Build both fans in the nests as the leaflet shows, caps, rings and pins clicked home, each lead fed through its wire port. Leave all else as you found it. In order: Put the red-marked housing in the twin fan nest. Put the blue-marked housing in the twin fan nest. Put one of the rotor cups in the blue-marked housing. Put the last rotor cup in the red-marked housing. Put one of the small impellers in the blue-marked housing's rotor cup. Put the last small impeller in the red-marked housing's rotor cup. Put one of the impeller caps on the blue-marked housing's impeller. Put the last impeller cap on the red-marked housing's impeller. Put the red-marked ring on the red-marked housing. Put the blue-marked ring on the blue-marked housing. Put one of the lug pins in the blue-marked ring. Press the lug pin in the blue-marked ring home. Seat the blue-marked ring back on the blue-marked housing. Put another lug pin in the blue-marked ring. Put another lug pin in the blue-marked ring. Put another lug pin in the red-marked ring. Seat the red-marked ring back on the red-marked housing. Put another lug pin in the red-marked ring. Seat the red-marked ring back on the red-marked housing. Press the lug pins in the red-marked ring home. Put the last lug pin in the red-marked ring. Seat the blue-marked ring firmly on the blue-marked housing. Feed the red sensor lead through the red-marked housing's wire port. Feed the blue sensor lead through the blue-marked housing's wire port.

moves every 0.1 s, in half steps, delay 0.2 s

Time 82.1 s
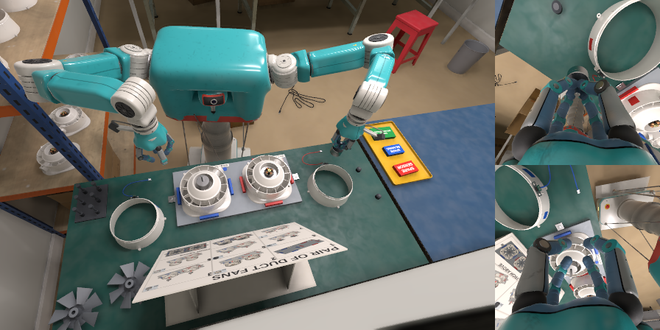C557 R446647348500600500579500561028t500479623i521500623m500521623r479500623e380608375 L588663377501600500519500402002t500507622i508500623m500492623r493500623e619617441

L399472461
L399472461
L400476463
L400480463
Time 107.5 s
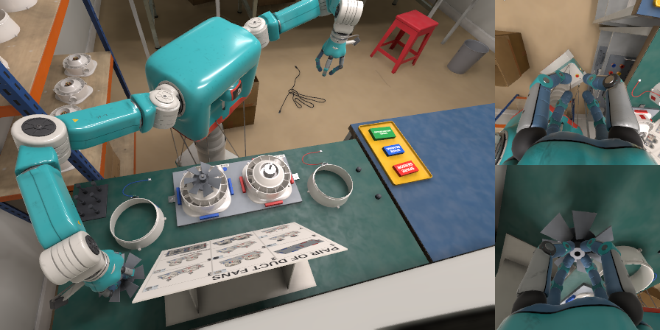C557 R430669273500600499496501600017t500485623i515500623m500515623r485500623e392616334 L586647457500600500591500458027t500520623i521500623m500480623r480500623e589614526

R545444571
R561456572
R570464570e508504488
R576468567
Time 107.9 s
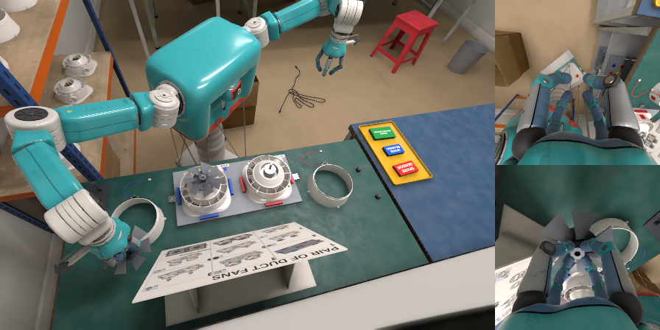C557 R437656287500600499496501600017t500485623i515500623m500515623r485500623e388615339 L586647457500600500591500458027t500520623i521500623m500480623r480500623e589614526

R579472565
R582478562
R583480561
R583480561
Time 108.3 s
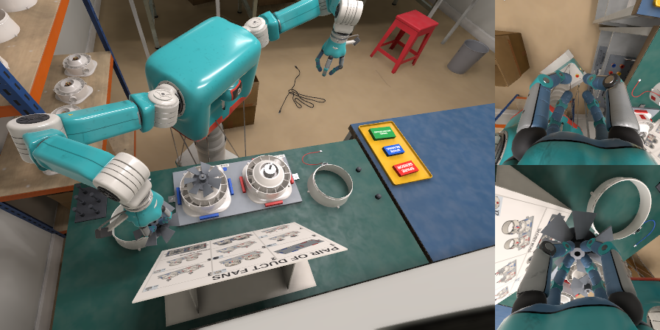C557 R454649302500600499495501600017t500485623i515500623m500515623r485500623e391615335 L586647457500600500591500458027t500520623i521500623m500480623r480500623e589614526

R583482561
R585484560
R586486559
R586488559
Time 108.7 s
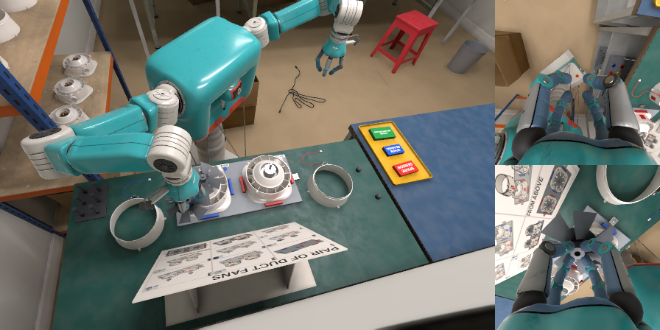C557 R473645315500600499495501600017t500485623i515500623m500515623r485500623e403615326 L586647457500600500591500458027t500520623i521500623m500480623r480500623e589614526

R586488559e595494471
R585490560
R586492561502500499500
R586494559
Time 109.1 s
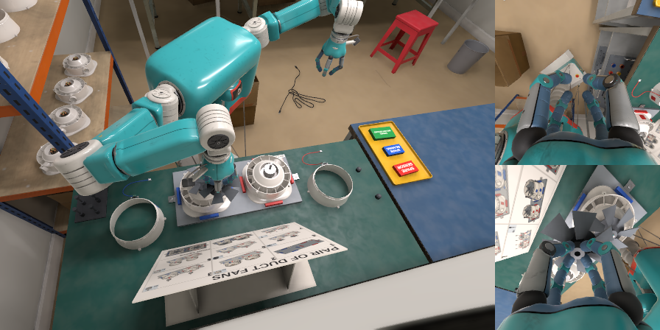C557 R491643326500600499495501600017t500485623i515500623m500515623r485500623e423615317 L586647456500600500591500458027t500520623i521500623m500480623r480500623e589614526

R585496560
R585500563
R583504561t500507496i491499495m500491496r509499496
R574514556
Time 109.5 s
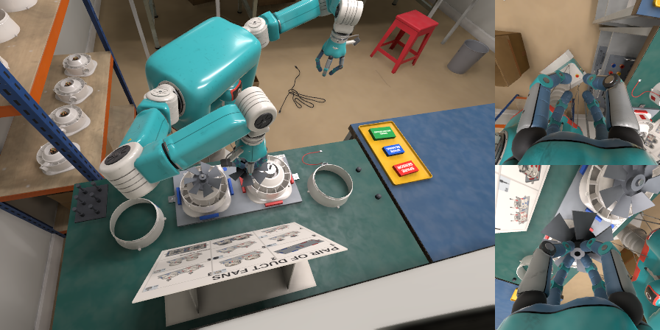C557 R513643341500600500495500600017t500485623i515500623m500515623r485500623e447614315 L587647457500600500591500458027t500520623i521500623m500480623r480500623e589614526

R559522547502500499500
R537526529e537504511
R516526513
R502514506
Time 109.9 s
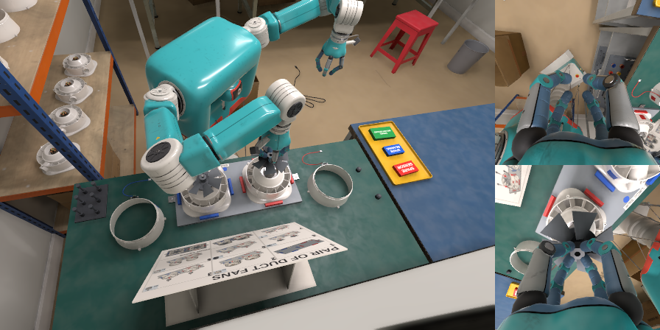C557 R528647352500600500495500600017t500485623i515500622m500516623r485500623e466614319 L587647457500600500591500458027t500520623i521500623m500480623r480500623e589614526

R498504501
hold
hold
hold
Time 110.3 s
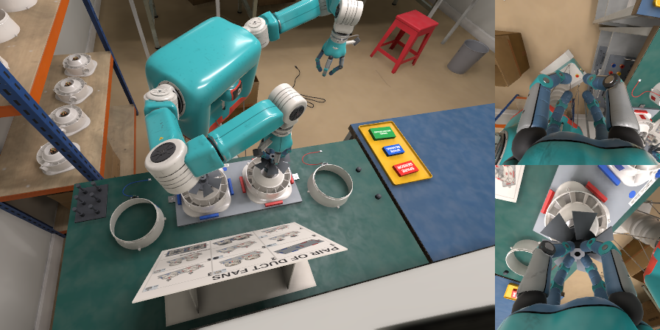C557 R530650353500600500495500600017t500485623i515500622m500516623r485500623e468615319 L587647457500600500591500458027t500520623i521500623m500480623r480500623e589614526

hold
Rt500507497i491499496r509499496
Ri491499496r509499496
Ri491499496r509499496
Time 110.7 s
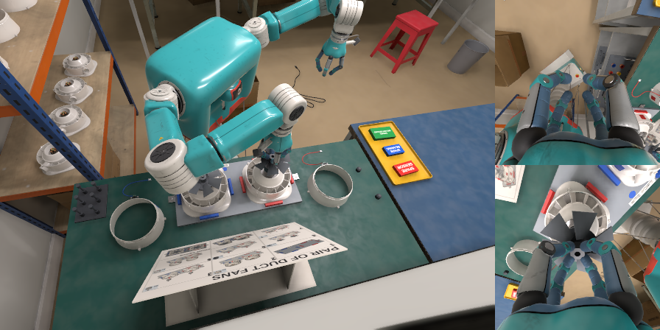C557 R530650353500600500495500600017t500485623i515500622m500516623r485500623e468615319 L587647456500600500591500458027t500520623i521500623m500480623r480500623e589614526

Ri491499496r509499496
R498500501i491499496r509499496
R499512498499500498500i491499496r509499496
R499524496i491499496r509499496
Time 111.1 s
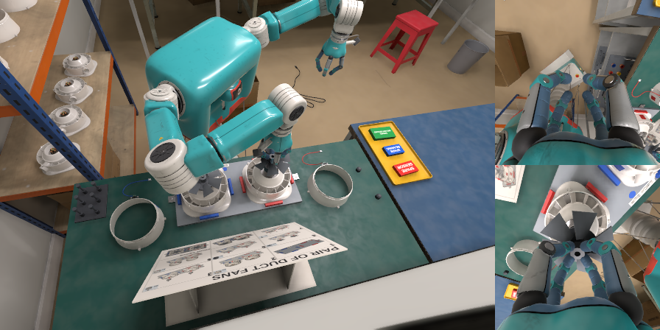C557 R530650353500600500495500600017t500485623i515500622m500516623r485500623e468615319 L587647456500600500591500458027t500520623i521500623m500480623r480500623e589614526

R499526496i491499496r509499496
R499524498i491499496r509499496
R498522501i491499496r509499496
R497524503i491499496r509499496
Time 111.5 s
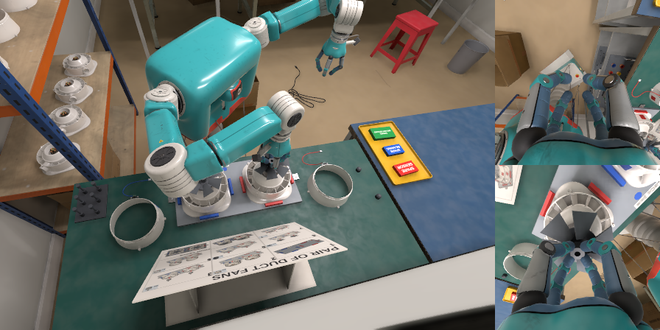C557 R530655352501600500495501600017t500485623i515500622m500516623r485500623e467617318 L587647456500600500591500458027t500520623i521500623m500480623r480500623e589614526

R498524501i491499496r509499496
R498520501i491499496r509499496
R498510501i491499496r509499496
Ri491499496r509499496
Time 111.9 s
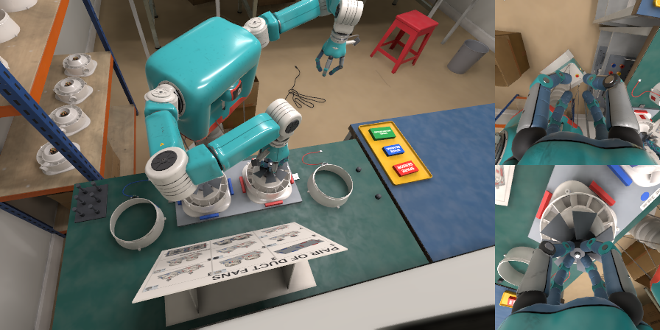C557 R530661352501600499495501600017t500485623i515500622m500516623r485500623e467620317 L587647456500600500591500458027t500520623i521500623m500480623r480500623e589614526

Ri491499496r510499495
Ri491499496r510498495
Rt500505498i493499497m500493497r507499497
Rt500502499i498500499m500498499r502500499
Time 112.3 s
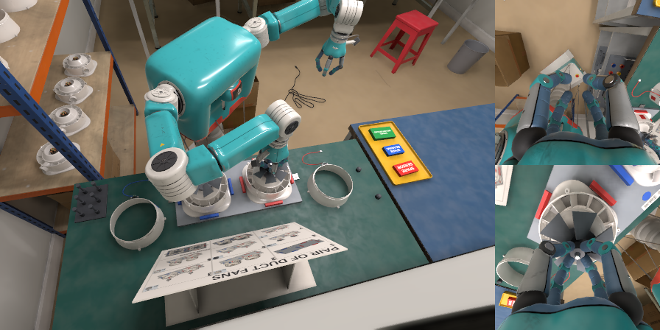C557 R530662352501600499495501600017t500485623i515500622m500516623r485500623e467620317 L586647457500600500591500458027t500520623i521500623m500480623r480500623e589614526

R497500500t500499500i501500500m500501500r499500500
R497498500t500498500i502500500m500502500r498500500
Rt500496500i504500500m500503500r497500500
R498496501t500495500i505500500m500504500r496500500
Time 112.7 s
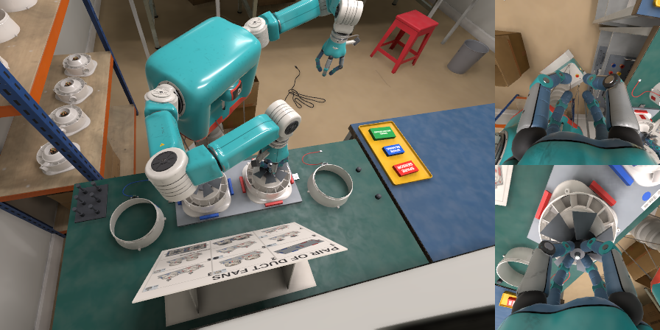C557 R530662352501600499495501600019t500485623i515500622m500517623r483500623e467620317 L586647457500600500591500458027t500520623i521500623m500480623r480500623e589614526

R498492501
R498478501t500496501i505500501
R499464498i501500501
R494454489i500500501
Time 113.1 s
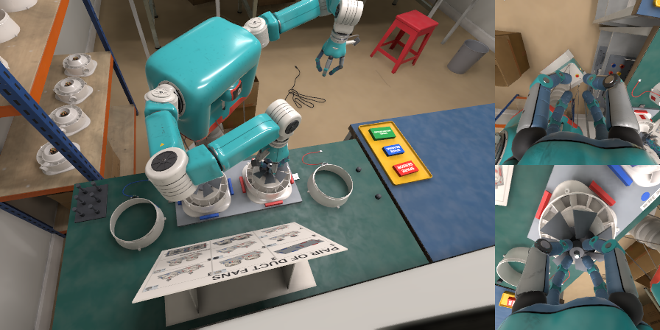C557 R530661352501600499495501600027t500481622i519500622m500520623r480500623e467620317 L587647456500600500591500458027t500520623i521500623m500480623r480500623e589614526

R488450476
R476454452i501500500
R470462434i501500500
R472476440
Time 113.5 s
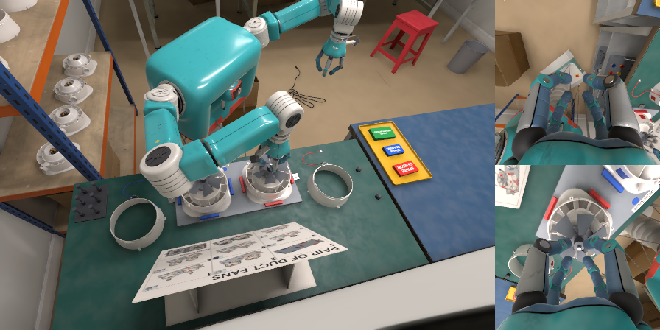C557 R528651348501600500495500600029t500479623i520500623m500521623r479500623e465616318 L587647457500600500591500458027t500520623i521500623m500480623r480500623e589614526

R480492460
R489498480
hold
hold
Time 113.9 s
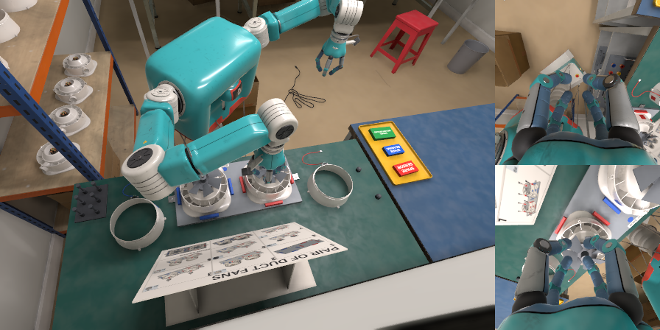C557 R522647337501600500495500600029t500479623i521500623m500521623r479500623e457616316 L587647456500600500591500458027t500520623i521500623m500480623r480500623e589614526

hold
B500500502
B500500508
B499500518
B499500528
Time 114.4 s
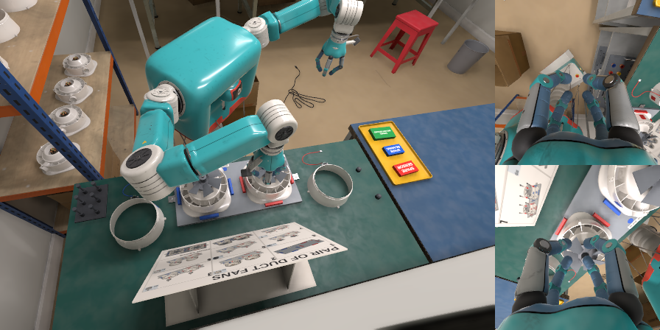C557 R522647336501600500495500600029t500479623i521500623m500521623r479500623e456616316 L587647456500600500591500458027t500520623i521500623m500480623r480500623e589614526

R500496503 B498501536
L500498503 B498502543
B498504550
B498505557
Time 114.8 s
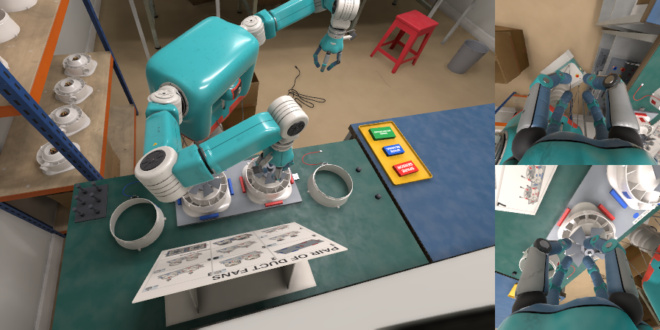C557 R528647339501600500490500599029t500479623i521500623m500521623r479500623e466616315 L585647463500600500593500464027t500520623i521500623m500480623r480500623e582614534

B498507563
B497509568
R501498502 B496512572
L498498501 B496514577
